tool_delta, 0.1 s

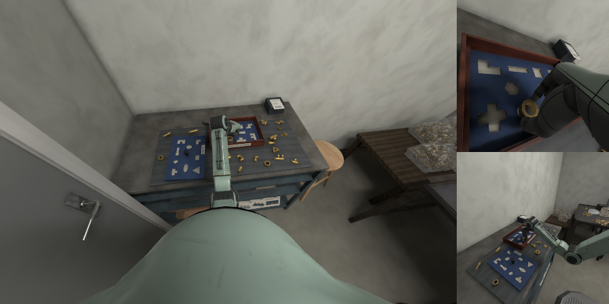R 9 689 631, 1 100 2, 54 -3 84, 22, tips 20 28 148, 20 83 150, 8 54 76, -13 52 67. Base. Camera 1544, 0 80 60, 100 0 0

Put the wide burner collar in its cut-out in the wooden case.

R500500501500500500501t500499500i500501500m500500500r500500500
